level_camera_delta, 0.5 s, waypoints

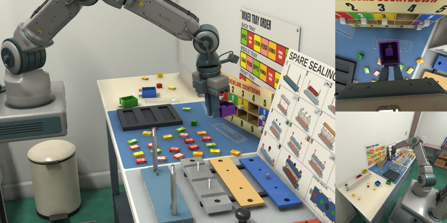R 121 471 1218, 10 99 7, 57 0 -82, 13. Base. Camera 558, -1 36 93, 100 3 0

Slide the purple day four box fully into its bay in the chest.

R544500490499512500494 B500500500
